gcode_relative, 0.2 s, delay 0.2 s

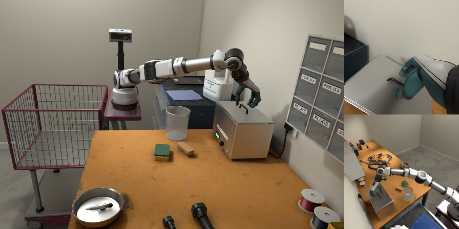R 821 -635 1083, -5 15 -99, 100 5 -4, 46, tips 15 15 124, 21 75 126, 4 77 125, -12 78 121. Camera 295 -1665 1463, 17 91 -38, 99 -16 6

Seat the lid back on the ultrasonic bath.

G91 G1 X-27.4 Y0.4 Z25.2 A0.0 B0.0 C0.0 S49.9
